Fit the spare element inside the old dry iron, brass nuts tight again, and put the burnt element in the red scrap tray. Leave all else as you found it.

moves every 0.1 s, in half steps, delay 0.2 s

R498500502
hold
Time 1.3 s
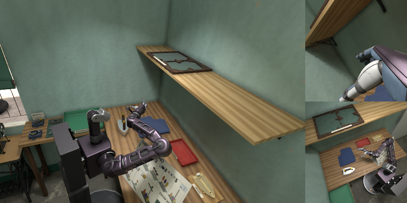C531 R485664508465517592589475539081t513490603i518589604m503590605r489590602l476588586e526668411

Ri501500500r500491501l500498501
Rm501500500r500464495l502480506
Ri502500500m502500500r502446473l505455497
R496500500r502456456l506448473
Rl504467460
hold
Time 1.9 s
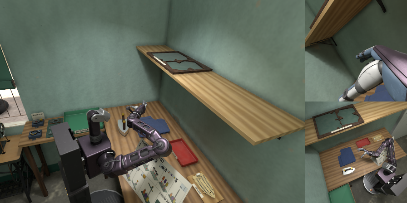C531 R486664508465517592589475539081t513490603i519589604m505590605r490543588l479554589e526668411

Rl500500488
Rr500500498l501500498
R498498502r500501497l500500498
R498492502r500501497e500492500
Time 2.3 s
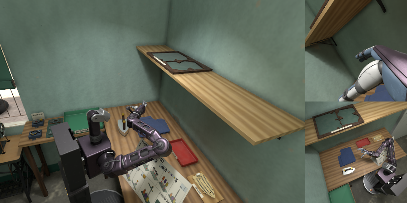C531 R485664507465517592589475539081t513489603i520589604m505590605r491533559l482532553e526668411

R498484500e500484500
R496476500r500500499e500476500
R496470500e500470500
R498462502e500462500
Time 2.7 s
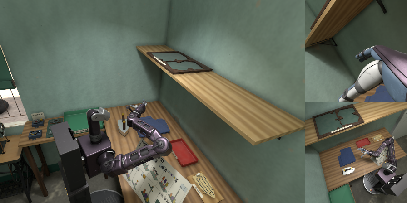C531 R485661507465517592589475539081t513489603i520589604m505590605r491534556l482533551e526665411

R498456502e500456500
R498450502e500452498
R496442500e498448498
R496442500e498448498
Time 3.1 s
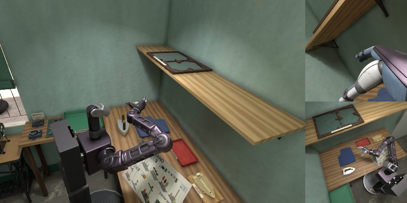C531 R486652508465517592589475539081t513489603i520589604m505590605r491533556l482533550e526657411

R496448500e498450498
R498456502e500456500
R498458502e500456500
R498458502e500456500
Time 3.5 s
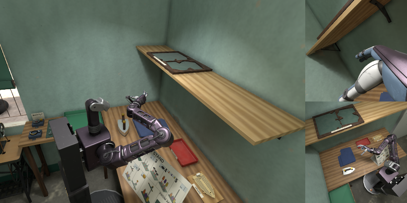C531 R485642507465517592589475539081t513489603i520589604m505590605r491533556l482533550e526647411

R496454500e500454500
R496452500e500454500
R496454502e500456502
R496458502e500456502
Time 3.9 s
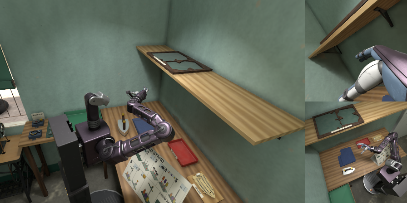C531 R485633507465517592589475539081t513489603i520589604m505590605r491533556l482533550e526638411

R496456502e500454500
R496454500e500454500
R498454500e500456500
R498454502e500456500
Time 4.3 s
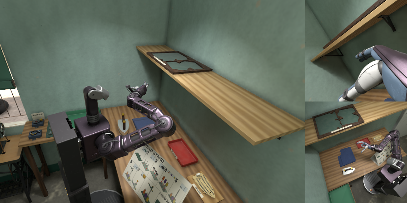C531 R485624507465517592589475539081t513489603i520589604m505590605r491533556l482533550e526629411

R498454502e500454500
R496456502e500454500
R496454502e500454500
R496454500e500454500
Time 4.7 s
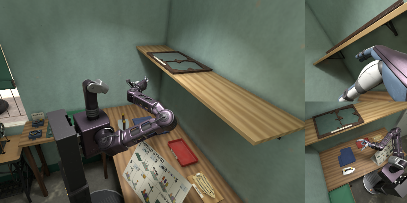C531 R486615508465517592589475539081t513489603i520589604m505590605r491533556l482533550e526620411

R496452500e500454500
R496456500e500456500
R498458502e500458500
R498456502e500456500
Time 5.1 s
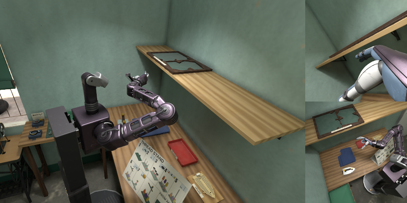C531 R485606507465517592589475539081t513489603i520589604m505590605r491533556l482533550e526611411

R498454502e500454500
R496454502e500454500
R496456502e500456500
R496458502e500456500
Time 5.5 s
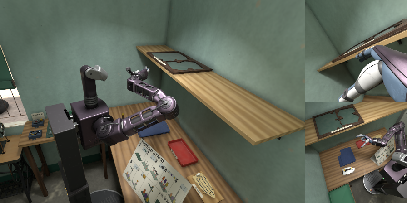C531 R486597507465517592589475539081t513489603i520589604m505590605r491533556l482533550e526602411

R496458500e500456500
R496454500e500454500
R496452500e500454500
R496454502e500454500
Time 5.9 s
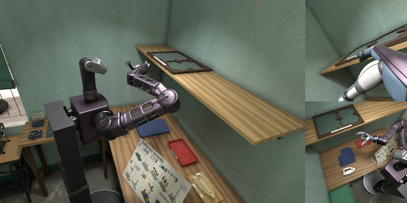C531 R486588507465517592589475539081t513489603i520589604m505590605r491533556l482533550e526593411

R496456502e500456500
R496458502e500458500
R498464502e502462502
R498472500e504466502
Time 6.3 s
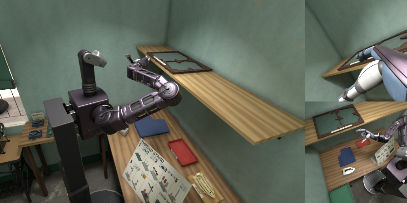C531 R485579508465517592589475539081t513489603i520589604m505590605r491533556l482533550e526585411

R496480502e502474502
R496488502e500486502
hold
hold
